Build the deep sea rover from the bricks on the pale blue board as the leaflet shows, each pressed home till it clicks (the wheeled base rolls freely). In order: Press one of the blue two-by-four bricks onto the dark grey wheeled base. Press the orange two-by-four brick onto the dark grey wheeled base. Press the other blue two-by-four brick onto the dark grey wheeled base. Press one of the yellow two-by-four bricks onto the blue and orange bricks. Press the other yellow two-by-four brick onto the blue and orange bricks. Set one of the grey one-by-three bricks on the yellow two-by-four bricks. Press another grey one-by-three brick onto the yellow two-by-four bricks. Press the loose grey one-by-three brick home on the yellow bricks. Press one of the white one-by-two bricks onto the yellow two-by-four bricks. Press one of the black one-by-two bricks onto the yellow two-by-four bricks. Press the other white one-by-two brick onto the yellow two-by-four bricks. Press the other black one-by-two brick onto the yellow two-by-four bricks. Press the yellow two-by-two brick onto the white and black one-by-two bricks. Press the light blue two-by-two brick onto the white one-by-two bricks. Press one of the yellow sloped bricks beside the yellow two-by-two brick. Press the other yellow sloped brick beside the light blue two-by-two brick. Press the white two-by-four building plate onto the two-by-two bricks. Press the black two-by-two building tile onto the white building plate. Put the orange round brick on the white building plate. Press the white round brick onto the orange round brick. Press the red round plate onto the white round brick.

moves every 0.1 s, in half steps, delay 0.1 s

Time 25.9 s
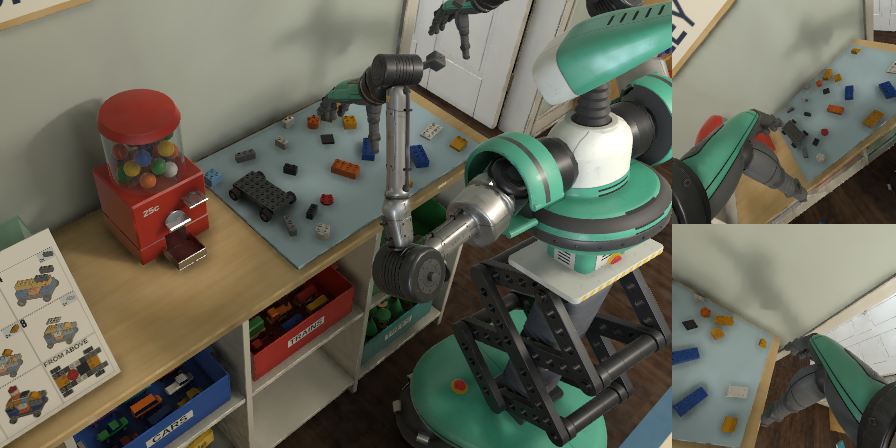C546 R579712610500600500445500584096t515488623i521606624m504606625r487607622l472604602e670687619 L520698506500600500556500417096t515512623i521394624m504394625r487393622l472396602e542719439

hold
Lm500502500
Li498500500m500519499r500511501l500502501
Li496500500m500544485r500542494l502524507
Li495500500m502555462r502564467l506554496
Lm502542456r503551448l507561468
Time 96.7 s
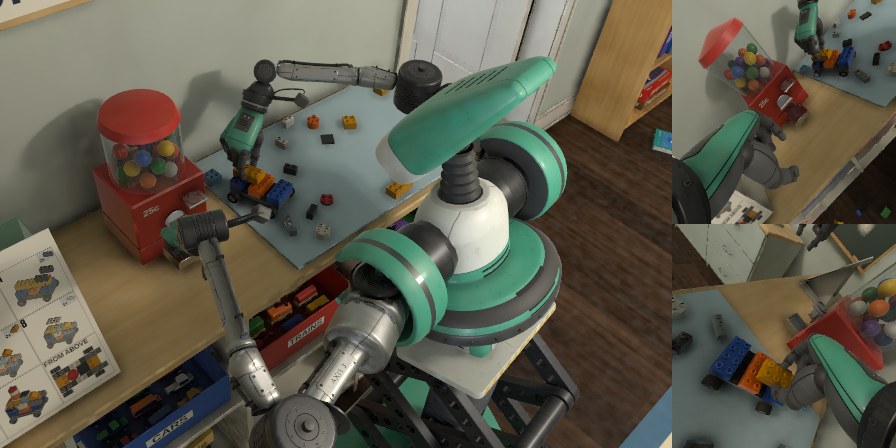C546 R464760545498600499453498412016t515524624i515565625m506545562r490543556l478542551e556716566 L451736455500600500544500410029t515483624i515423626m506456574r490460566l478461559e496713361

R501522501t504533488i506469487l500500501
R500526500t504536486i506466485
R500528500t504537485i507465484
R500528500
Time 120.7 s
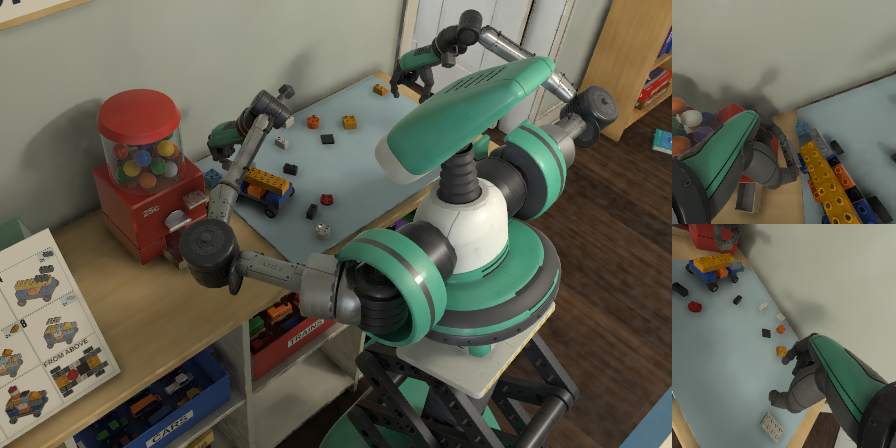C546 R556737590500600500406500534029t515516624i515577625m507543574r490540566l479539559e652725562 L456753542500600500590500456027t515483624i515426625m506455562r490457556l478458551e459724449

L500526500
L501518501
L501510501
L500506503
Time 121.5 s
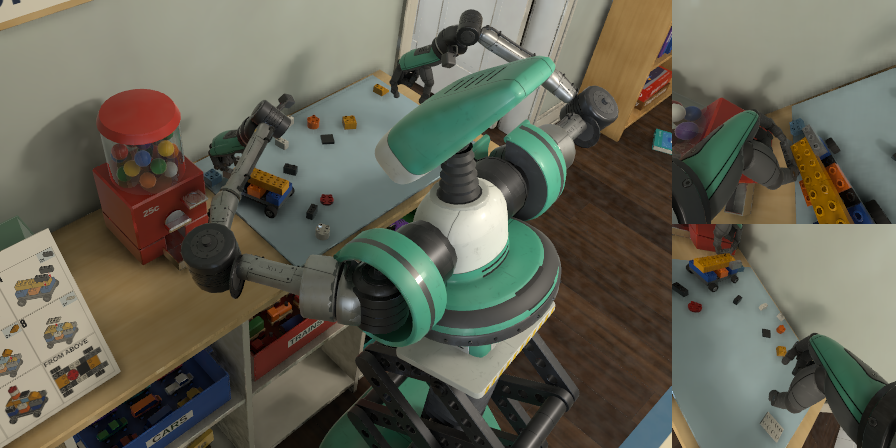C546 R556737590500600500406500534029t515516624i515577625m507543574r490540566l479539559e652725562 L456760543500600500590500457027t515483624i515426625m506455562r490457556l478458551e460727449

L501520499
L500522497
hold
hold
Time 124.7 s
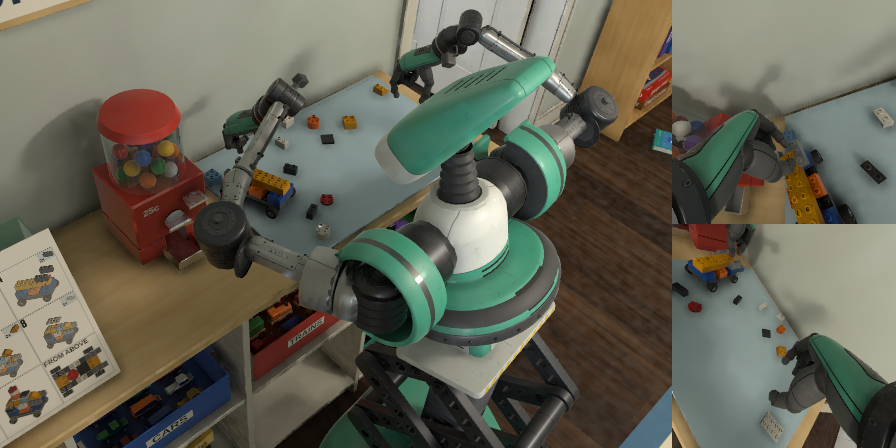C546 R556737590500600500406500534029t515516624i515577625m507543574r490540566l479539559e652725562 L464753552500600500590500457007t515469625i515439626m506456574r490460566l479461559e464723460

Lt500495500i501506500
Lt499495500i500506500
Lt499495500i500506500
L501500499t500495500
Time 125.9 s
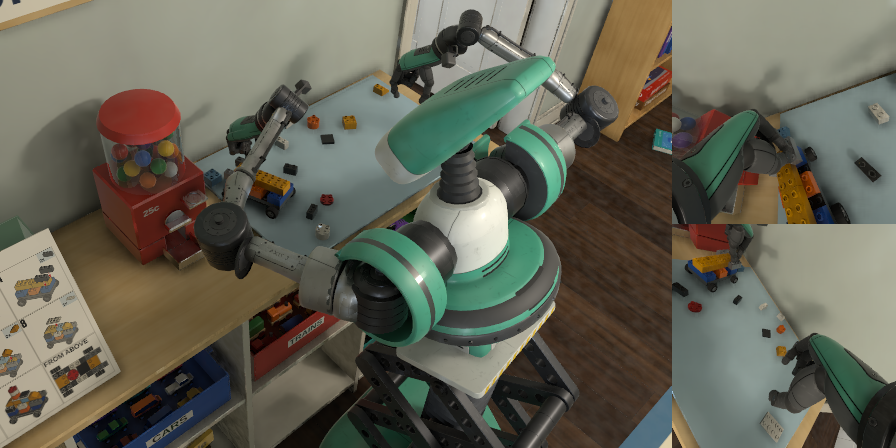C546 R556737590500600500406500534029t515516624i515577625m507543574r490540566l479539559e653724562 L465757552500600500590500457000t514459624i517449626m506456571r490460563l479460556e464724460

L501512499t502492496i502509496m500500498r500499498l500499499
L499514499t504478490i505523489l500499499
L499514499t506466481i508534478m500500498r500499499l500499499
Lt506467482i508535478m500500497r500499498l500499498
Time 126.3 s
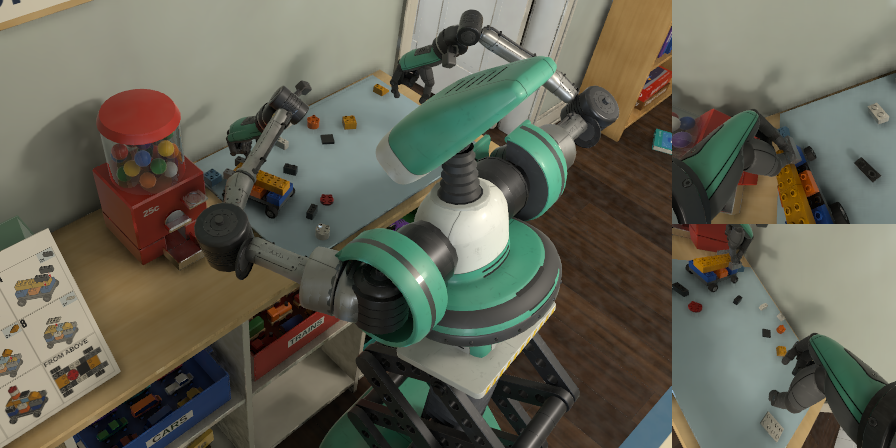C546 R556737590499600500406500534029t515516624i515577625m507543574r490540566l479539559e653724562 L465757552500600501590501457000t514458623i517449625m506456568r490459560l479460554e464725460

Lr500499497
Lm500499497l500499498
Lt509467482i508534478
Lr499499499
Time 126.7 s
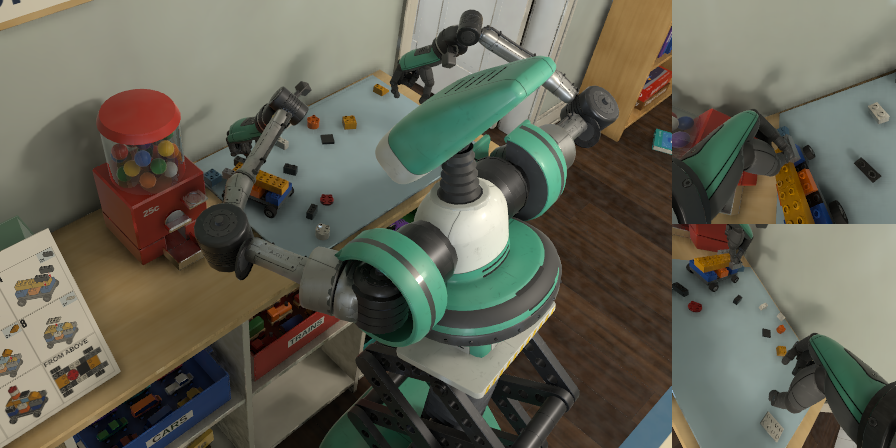C546 R556737590500600500406500534029t515516624i515577625m507543574r490540566l479539559e653724562 L465758552500600501590501457000t511457622i517452625m506456565r490458557l478459552e464725460

L499510499t509467482l500500499
L499512499m500500499r500499499
L499516499r500499499
hold
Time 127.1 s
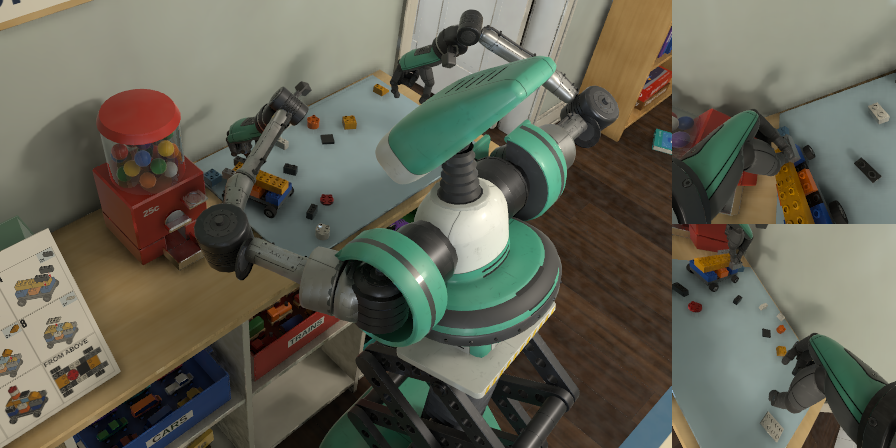C546 R556737590499600500406500534029t515516624i515577625m507543574r490540566l479539559e653724562 L465758552499600501590501457000t511457622i517452625m506455563r490457556l478458551e464725460

L500514497
L499506499
R496500501 L499498499
R486502505501510501500 L499494499
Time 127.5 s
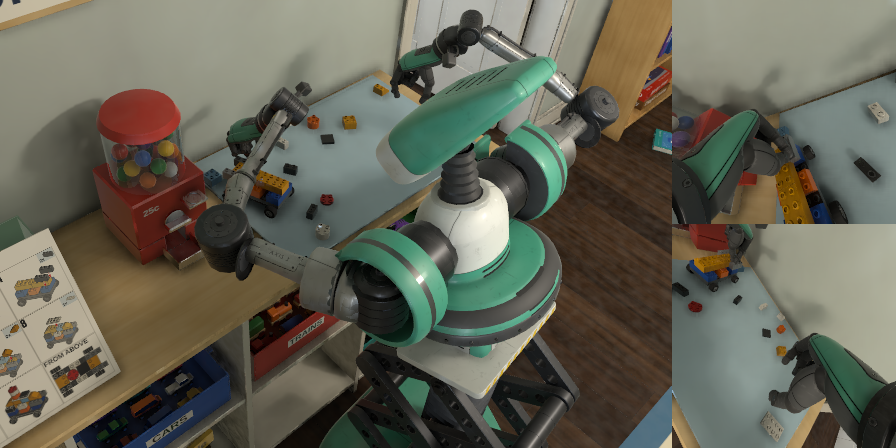C546 R557737590500600500406500534029t515516624i515577625m507543574r490540566l479539559e653724562 L465758552500600501590501457000t510457622i517452625m506455563r490457556l478458551e464725460

R471504507504522504500 L500486500
R453508513505538506500 L500468500t509474488i506528485
R435510518507552510500 L501448499t509488495i502509495r500500499
R421514523508562515500 L499418496500502500500t507500500i499497501m500500502r500501501l500501501
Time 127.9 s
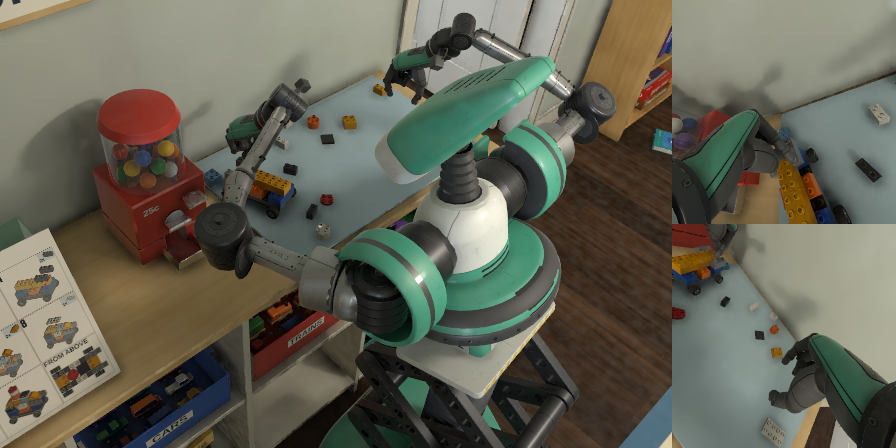C546 R551738591497600502412497547029t515516624i515577625m507543574r490540566l479539559e650722564 L465755552500600500590500457000t509445618i520466618m506455562r490457556l478458551e464724460

R412516526508570517500 L497394494t505520505i497477506m500502507r500501504l501502505e503446506
R407514528505572520500 L495374488500502500500t503532505i496461506m500501506r500503507e505434506
R407514528503574521500 L497368481500504500500t503534505i496465506m500501509r500502508l501501507e506434500
R407514528503572521500e381436541 L494366470500506500500t505526504i498472504m500500503e505430487
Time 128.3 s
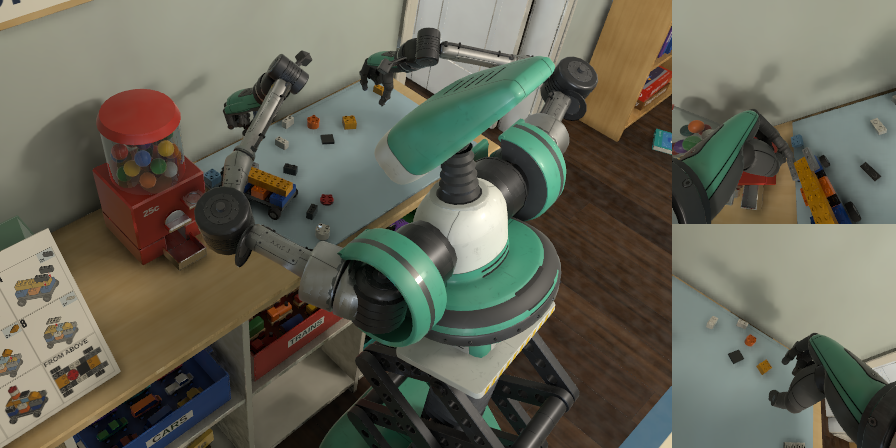C546 R531741597487599508448487584029t515516624i515577625m507543574r490540566l479539559e632708575 L464732550500600500589500455002t510466622i516441625m506456569r490459561l478460555e465711461

R408516527502572523500e368444533 L492370459500508500500t504511501i499489500m500500502e501420472
R405514527500572524500e362454520 L489374443500510500500m500500502r500500502e502412449
R407516525499572525500e356472512 L488386427499512501500m500500503r500500501e499416433
R407516525497570527500e357488500 L484398411500516500500e492438420
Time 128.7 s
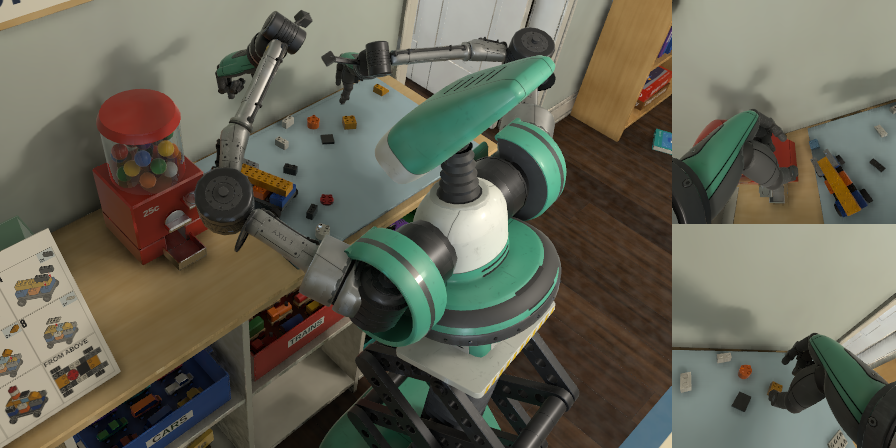C546 R514744602479597514491484598029t515516624i515577625m507543574r490540566l479539559e612700580 L463709542500600500587500450028t514483624i515424626m506456572r490460565l479461559e465698456

R408518527493568528500e363500489 L484414399499520499500e490454406
R412532526492564527500e373514483 L481434384499524499500e485478397
R423548522492558527500e386528479 L481452374499524499500e481504390
R443570514493542520500e416540482 L478474369499526499500e481526390
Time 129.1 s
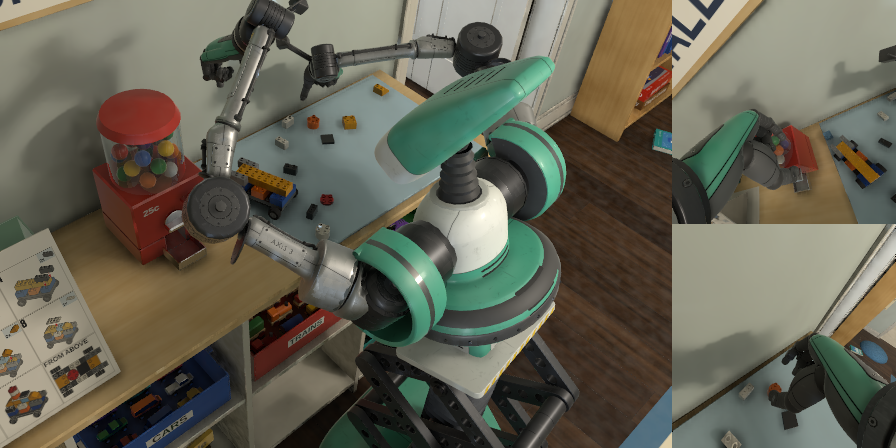C546 R495748608470593520539493592029t515516624i515577625m507543574r490540566l479539559e584700578 L461690522500600500579500439029t515484624i515423626m506456574r490460566l479460559e463688437

R464578511496526514500e447542489 L478490369499526499500e487536388
R484570506498512507500e472536496 L481506369499526499500
R497550503e489522499 L481518372499524499500
R501524499 L480530377499524499500
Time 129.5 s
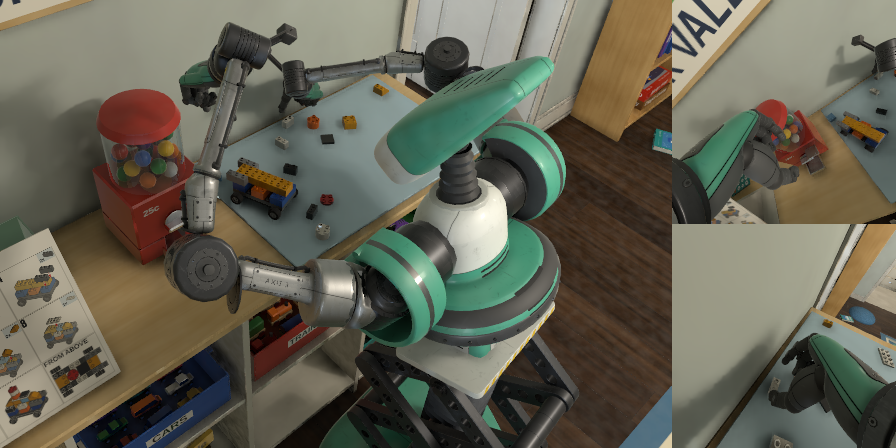C546 R486763610466591524559501581029t515516624i515577625m507543574r490540566l479539559e571708575 L457688495500600501567501426029t515484624i515423626m506456574r490460566l479460559e461695414

L481544384497524500500
R500500500500500500500 L484562396497520500500
L486574410499518499500
L488584427500514497500
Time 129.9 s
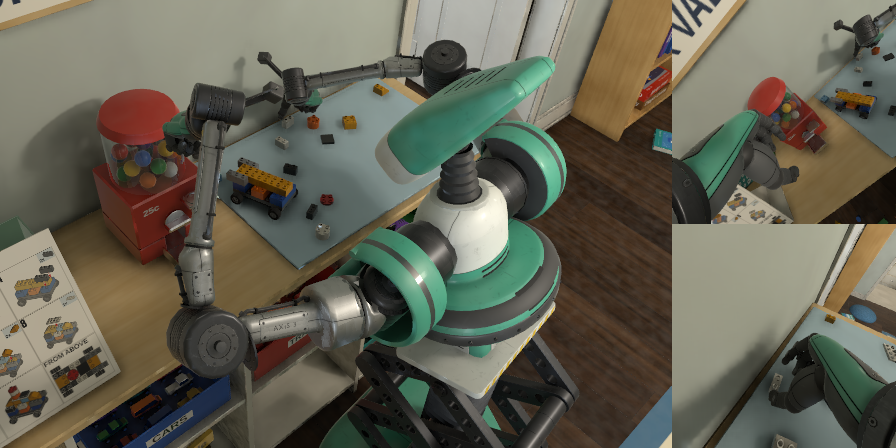C546 R486766610466591524559501581029t515516624i515577625m507543574r490540566l479539559e571709575 L453696472499600500554500416029t515484624i515423626m506456574r490460566l479460559e466707390

L490590441500512500500
L495596456500508500500
L497598467500506500500
L498598480500504497500
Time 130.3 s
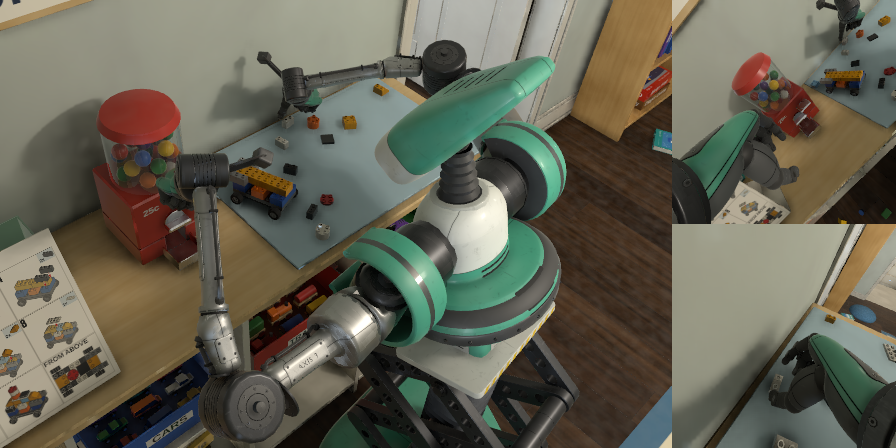C546 R486766610466591524559501581029t515516624i515577625m507543574r490540566l479539559e571709575 L452714459499600500547501411029t515484624i515423626m506456574r490460566l479460559e480715371

L499594487
L499576493500502500500e538514474
L502554496e526508484
L501526499e512502495
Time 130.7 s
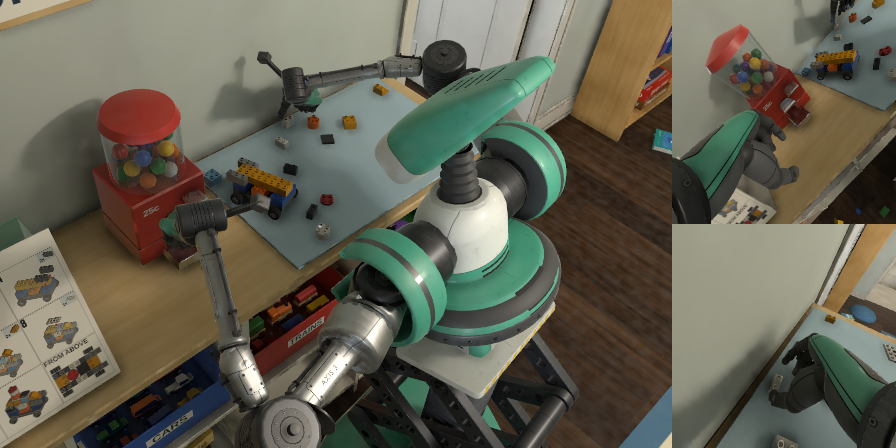C546 R486766610466591524559501581029t515516624i515577625m507543574r490540566l479539559e571709575 L451733456500600500545500411029t515484624i515423626m506456574r490460566l479460559e492718363

hold
hold
L500500500
hold
R501502499
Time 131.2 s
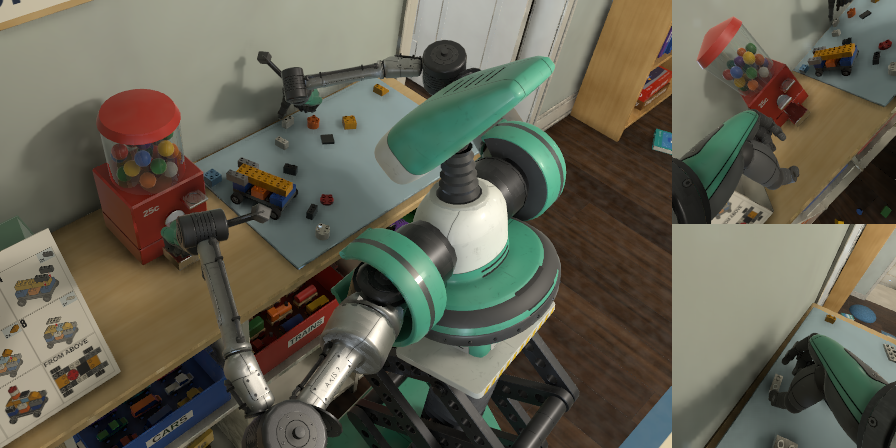C546 R486766610466591524559501581029t515516624i515577625m507543574r490540566l479539559e571709575 L451737456500600500544500410029t515484624i515423626m506456574r490460566l479460559e494718362

R499516499
R497530497t500503500i500498500
R497536497t500505500i500495500
R500532500t500505500
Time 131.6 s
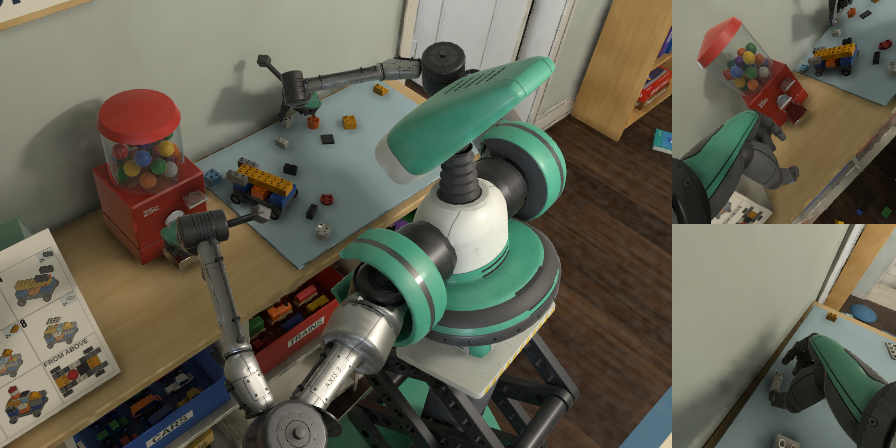C546 R485770610466591523559501581028t515517625i515576625m507543574r490540566l479539559e570711575 L451737456500600500544500410029t515484624i515423626m506456574r490460566l479460559e494718362

R500518500t500505500i500495500
Rt500504500i500495500
Rt500504500
Rt500504500i500495500
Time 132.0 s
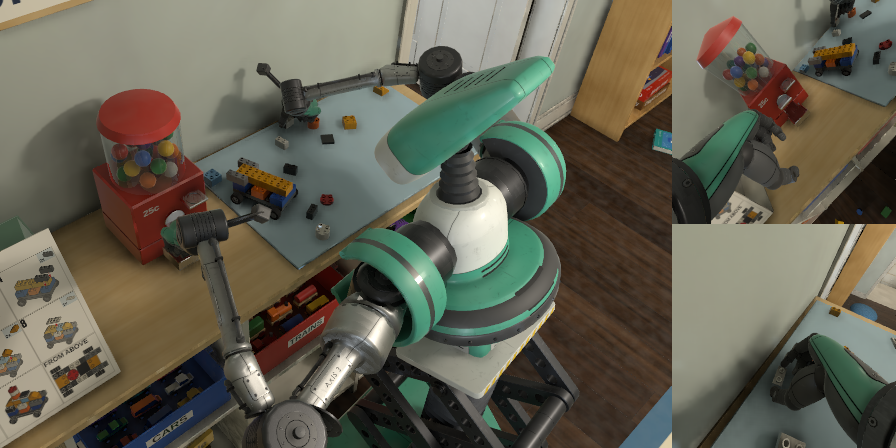C546 R485774610466591524559501581020t515523625i515571625m507543574r490540566l479539559e569712575 L451737456500600500544500410029t515484624i515423626m506456574r490460566l479460559e494718362

Rt500505500i500495500
R500496500t500503499i500497499
R500482500t501509498i501491498m500500498r500500498l500500499
R501462499t501516496i502485496m500500497r500500497l500500497
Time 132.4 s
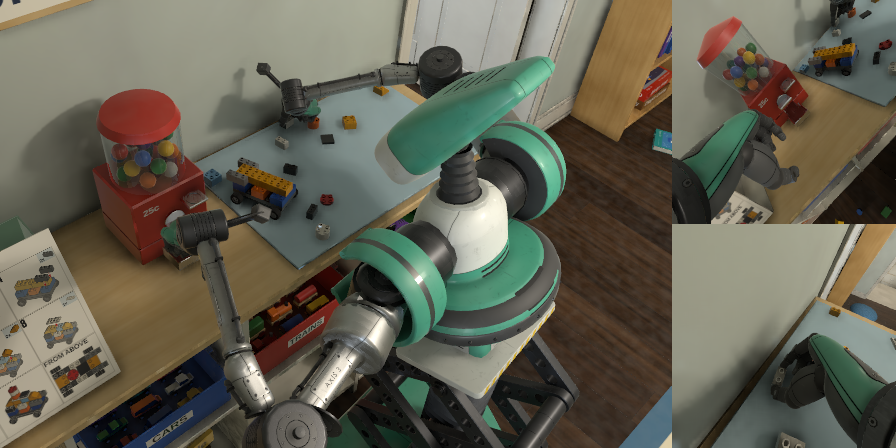C546 R485773610466591524559501581016t515525625i515568625m507543574r490540566l479539559e569712575 L451737456500600500544500410029t515484624i515423626m506456574r490460566l479460559e494718362

R499438490500492497500t501517495i502484495m500500497l501500497
R497424476500480494500t501518495i502483495m500500497r500500497e517458501
R494436452498460489500m500500497r500500497l501501498e527454503
R491460430497444484500m500500497l500500498
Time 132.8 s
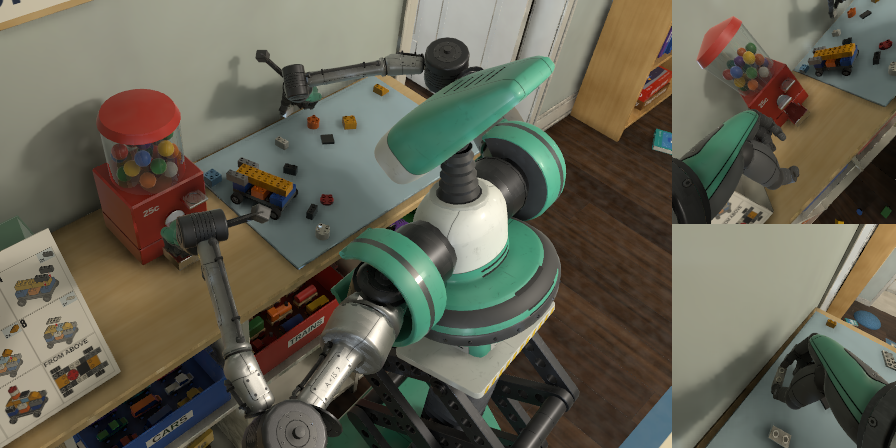C546 R485760606466592521551500586014t515526624i515567625m507544570r490540562l479540556e572707575 L451737456500600500544500410029t515484624i515423626m506456574r490460566l479460559e494718362

R488480422497434484500m500500497r500500497l500500498
R487484420496432487500m500500497l500500498
R488488422496432490500m500500497r500501497l500501498 L500498500
R490488420495432494500e538490509
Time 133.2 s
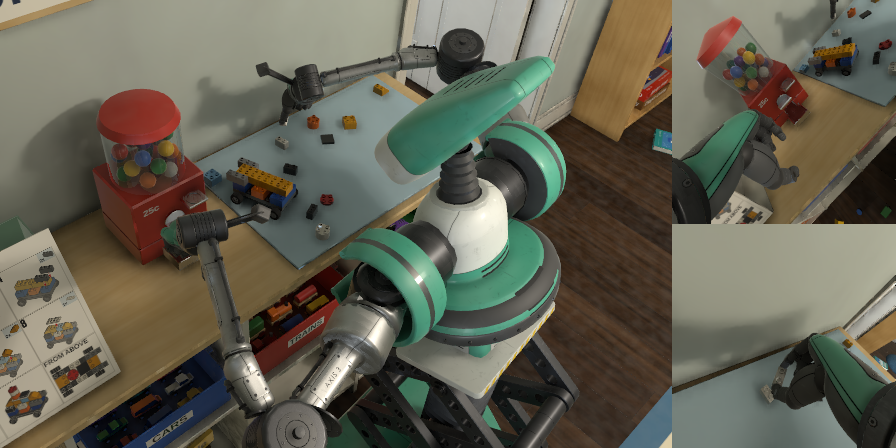C546 R483756590470595505508498600015t515526624i515567625m507544566r490540559l479540553e578702577 L451737456500600500544500410029t515484624i515423626m506456574r490460566l479460559e494718362

R490488420493432495500m500501498r500501498l500501498e538494509
R487486420493432498500e531498507
R487488420491432502500e528504507
R487488420491432505500m500501499r499501499l500501499
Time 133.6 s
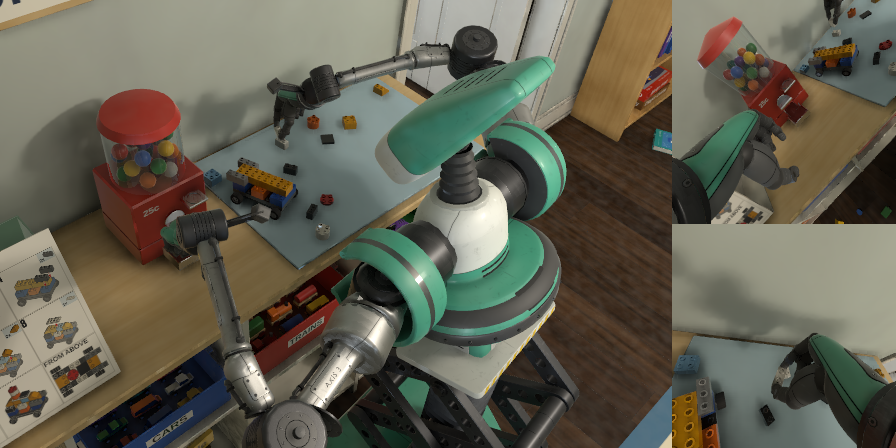C546 R480753573474596488461501592015t515526624i515567625m507544564r491541557l479541551e585701578 L451737456500600500544500410029t515484624i515423626m506456574r490460566l479460559e494718362

R488490419491432508500
R488488422488432511500
R489490429490438512500r500502499
R490492439490448512500e510514505
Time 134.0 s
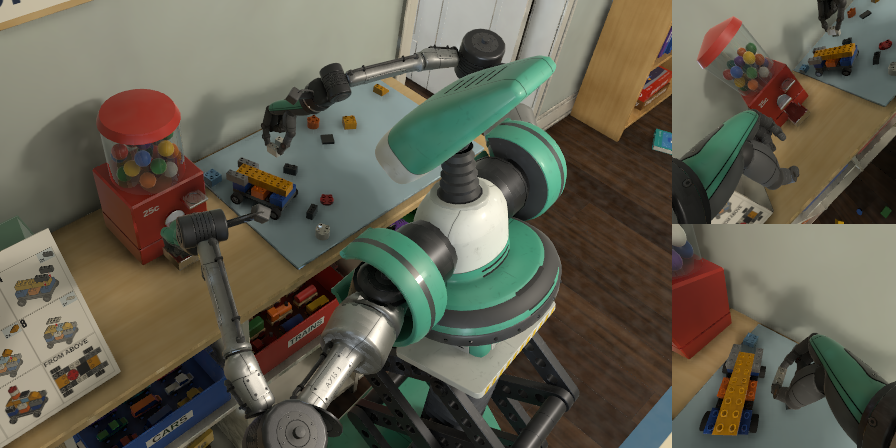C546 R479751556478593471423501563015t515526624i515567625m507545563r490542556l478542551e590704580 L451737456500600500544500410029t515484624i515423626m506456574r490460566l479460559e494718362

R494508457492466510500
R497522479496482504500
R499520493
hold
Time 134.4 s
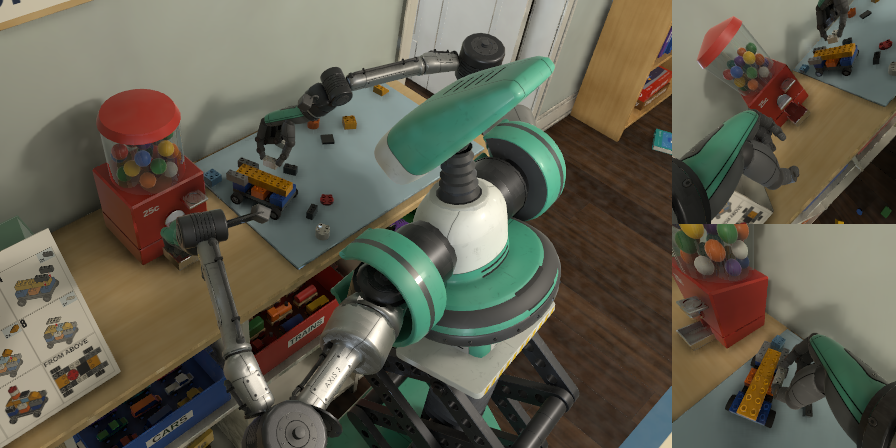C546 R478753548480591464411499545015t515526624i515567625m507545563r490543556l478542550e590707581 L451737456500600500544500410029t515484624i515423626m506456574r490460566l479460559e494719362

R500500500499500501500
hold
hold
R497502500
R496504498
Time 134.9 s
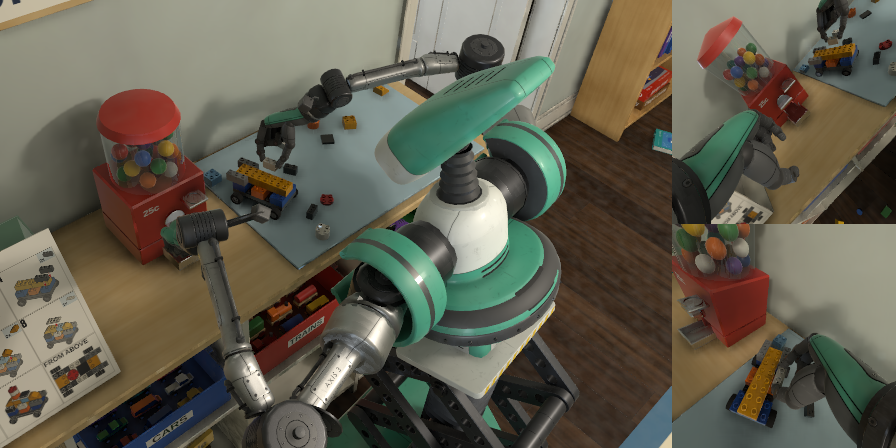C546 R477753548480591463411499545015t515526624i515567625m507545563r490543556l478542550e590708581 L451737456500600500544500410029t515484624i515423626m506456574r490460566l479460559e494718362

R497512497500498500500
R500518497
R501522499500498500500
R500520500500498500500
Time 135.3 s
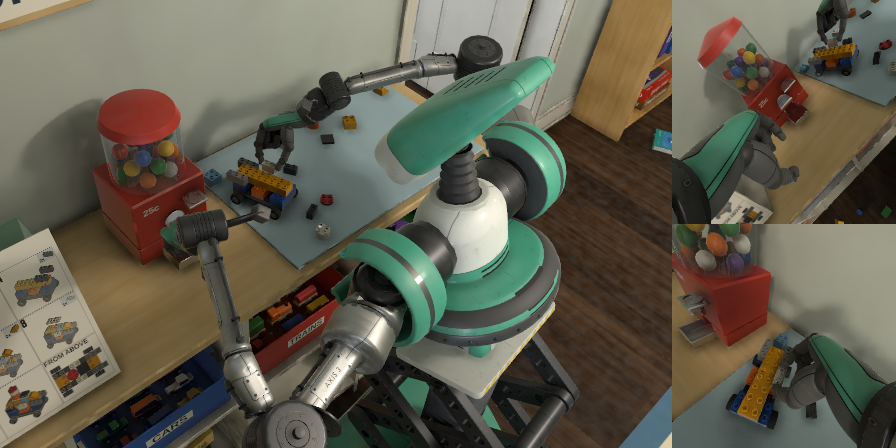C546 R477755547480591463410499544015t515526624i515567625m507545563r490543556l478542550e590709581 L451737456500600500544500410029t515484624i515423626m506456574r490460566l479460559e494718362

R499514501
R499508499
R499506499
R499506499
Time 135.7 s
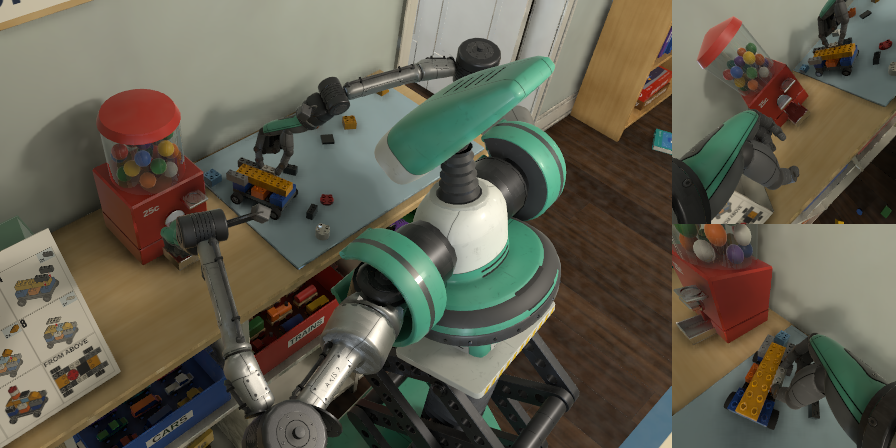C546 R477759547481591463410499544015t515526624i515567625m507545563r490543556l478542550e589710581 L451737456500600500544500410029t515484624i515423626m506456574r490460566l479460559e494718362

R500506500
R500508500
R501514499
R501520499
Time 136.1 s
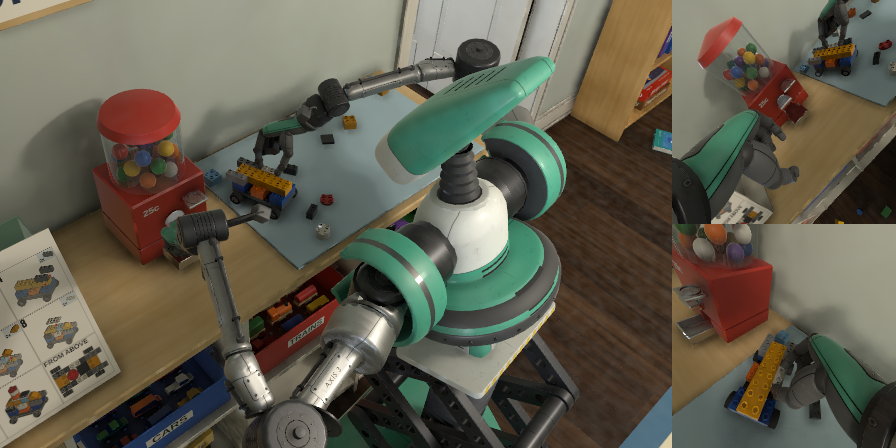C546 R476759547480591463410499544015t515526624i515567625m507545563r490543556l478542550e589711581 L451737456500600500544500410029t515484624i515423626m506456574r490460566l479460559e494718362

hold
R501514499
Rt500517495i503483495
hold
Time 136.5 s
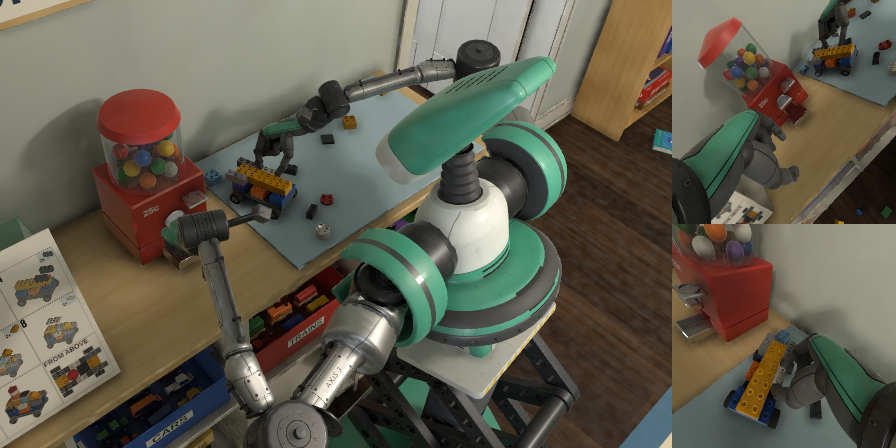C546 R477760547480591463410498544015t515526624i515567625m507545563r490543556l478542550e589711581 L451737456500600500544500410029t515484624i515423626m506456574r490460566l479460559e494718362

hold
R501506499
R501498499t500513497i502487497
R499496499t500505499i501496499
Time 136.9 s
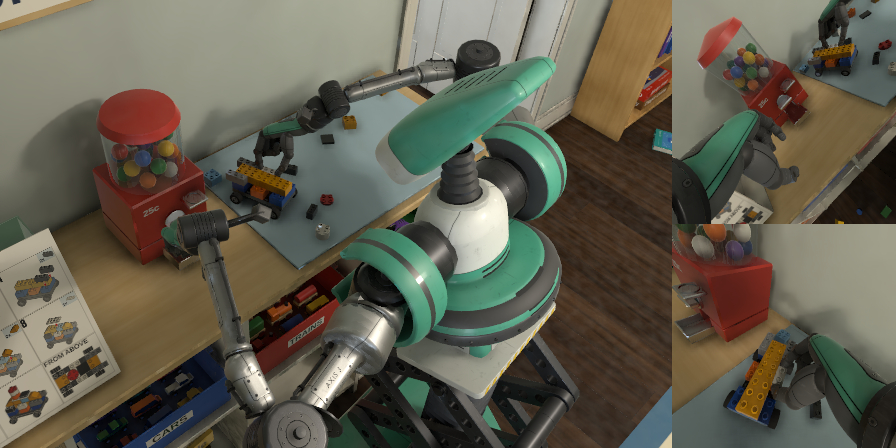C546 R477760547480591463410498544015t515526624i515567625m507545563r490543556l478542550e589711581 L451737456500600500544500410029t515484624i515423626m506456574r490460566l479460559e494718362

R499492499t500499500i500501500
R499478499t500499500i500501500
R503464503503498500500t500501500i500499500e503480497
R512462519513494496500t501500500i500500499m500500501e509474498
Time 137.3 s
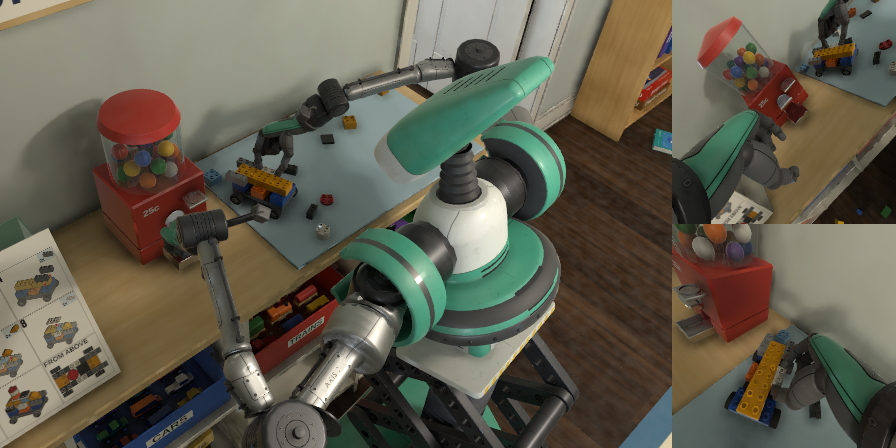C546 R477759547481591463410499544018t515524624i516569625m507545563r490543556l478542550e589711581 L451737456500600500544500410029t515484624i515423626m506456574r490460566l479460559e494719362

R526472538526490490500t500494500i500507500m500499505r500499502l500499501e514474498
R540494559539486483500t500492500i500509500m500499506r500498506l500499504e521480500
R548516570548482481500m499500506r500498504l501498507e524482500
R542540561542484484500t500496500m499500506r500498506l501498506
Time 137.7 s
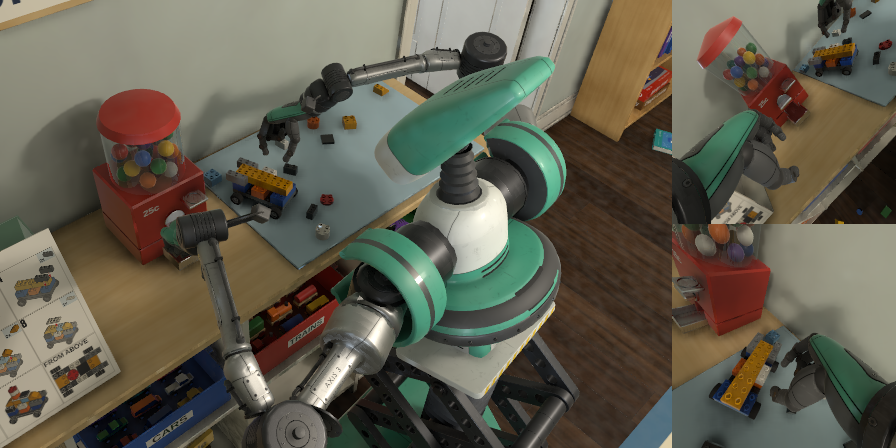C546 R481753555488597477407497538024t515520624i516573625m507544567r490542558l478541552e592706581 L451737456500600500544500410029t515484624i515423626m506456574r490460566l479460559e494718362

R532550544529490487500m500499505r500499505l500499502
R517548522516494491500r500499505l500500502
R507538507r500500502l500500502
R500520500m500500501r500500501
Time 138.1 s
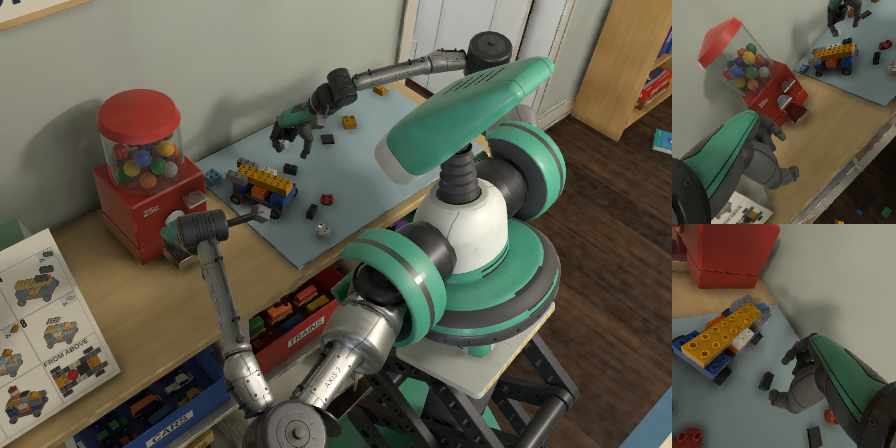C546 R488763565498600499404498530029t515517624i516576625m506544573r490540565l478540557e595706581 L451737456500600500544500410029t515484624i515423626m506456574r490460566l479460559e493719362

R500508500
hold
hold
R499514499
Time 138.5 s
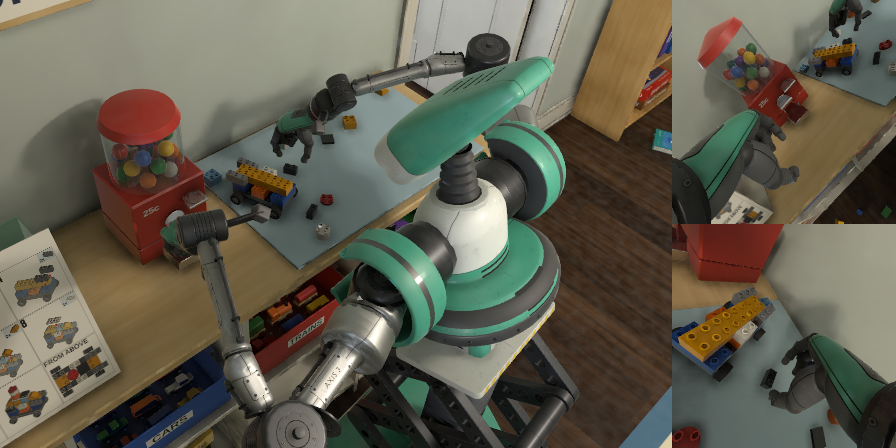C546 R488765566498600500404499529029t515516624i516576625m506544574r490540566l478539559e594707581 L451737456500600500544500410029t515484624i515423626m506456574r490460566l479460559e493719362

R497530497t500503500i500498500
R497538497t500505500i500496500
R499532499
R500518500t500504500i500496500
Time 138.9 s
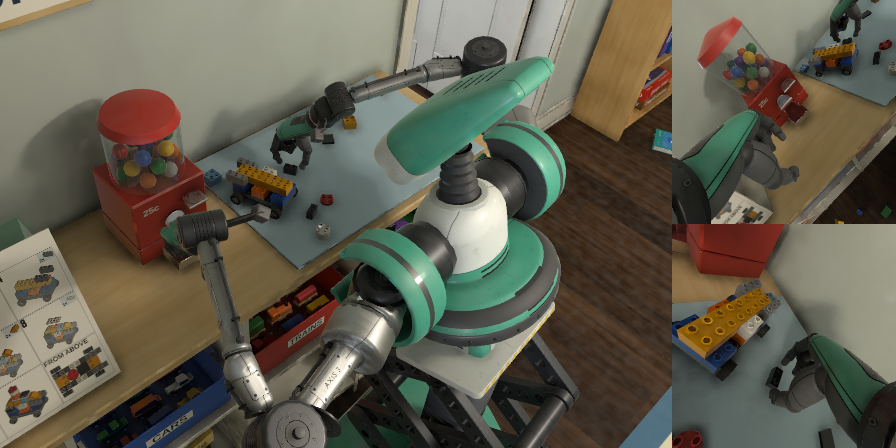C546 R488771565499600499404499529024t515520624i516574625m506544574r490540566l478539559e593709582 L451737456500600500544500410029t515484624i515423626m506456574r490460566l479460559e493719362

R501506499t500504500i500496500
R501500499501500501500i499497500
Rt499504500i499496500
R500500500t500504500
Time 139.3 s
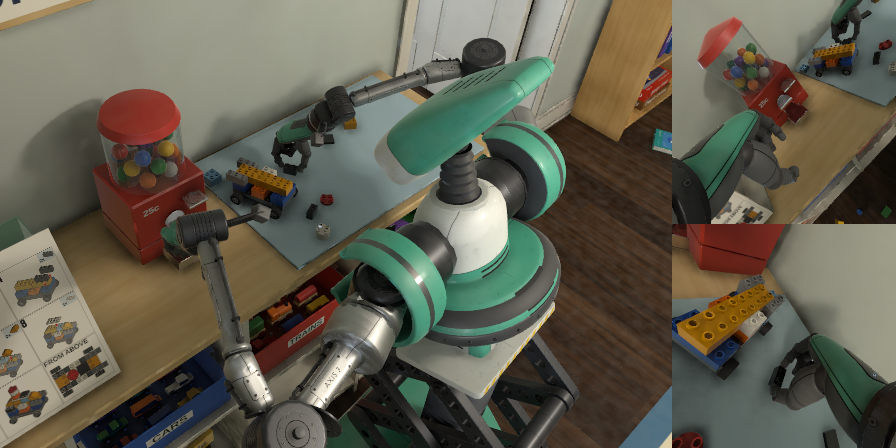C546 R488773565498600500404498529018t515524624i515570625m506544574r490540566l478539559e593710582 L451737456500600500544500410029t515484624i515423626m506456574r490460566l479460559e493719362

R500498500t500504500i500496500
R500484500e504486499
R499464499t501509498i502490498m500500497r500500498l501500498
R499438490500502500500t501516495i502484495r500500497
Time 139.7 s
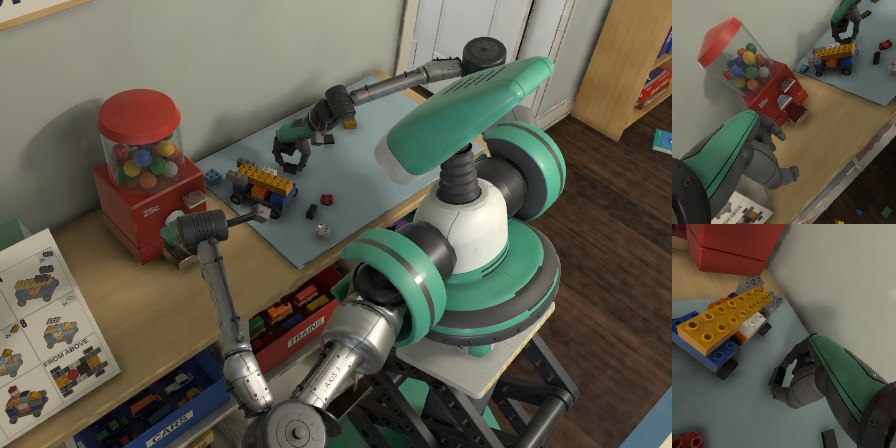C546 R488769565498600500404498529016t515525625i515568626m507543574r490540565l478539559e593708581 L451737456500600500544500410029t515484624i515423626m506456574r490460566l479460559e494718362

R501424475500504500500i502484495m500500497l501500497
R500424443500510500500t501518495i502483495m500500497r500500497
R498436418500516500500m500500497r500500497l500500498e468454486
R497450408500518500500m500500497l500500498
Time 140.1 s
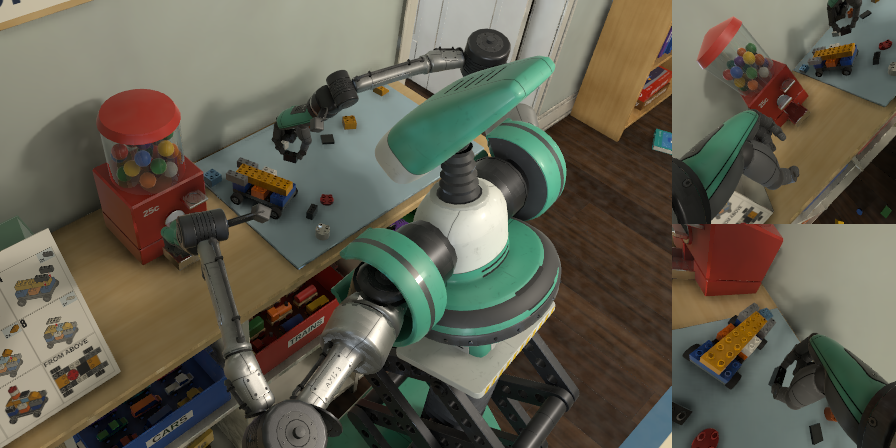C546 R488755555498600500406498535014t515526624i515567625m507544569r490540562l479540556e591701580 L451737456500600500544500410029t515484624i515423626m506456574r490460566l479460559e494718362

R498462418500516500500m500500497r500500497l500501498
R498490445499510499500
R500512473m500500497r500501497l500501498
R500516492499502499500
